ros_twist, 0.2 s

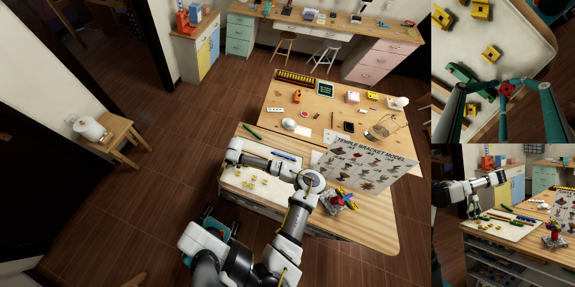R 505 117 17, 0 -1 -100, -33 94 -1, 31, tips 0 -17 199, 20 12 200, -21 12 200. Base. Camera 138 29 1006, 41 24 -88, 50 -87 0

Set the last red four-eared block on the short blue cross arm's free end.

twist: {linear: {x: 0.000, y: 0.000, z: 0.000}, angular: {x: 0.00, y: 0.00, z: 0.00}}
gripper: {position: 0.027}
thumb: {thumb_x: 0.000, thumb_y: 0.017, thumb_z: 0.000}
index: {index_x: 0.000, index_y: 0.000, index_z: 0.000}
middle: {middle_x: 0.000, middle_y: 0.000, middle_z: 0.000}
cmd_vel: {linear: {x: 0.000, y: 0.000}, angular: {z: 0.00}}
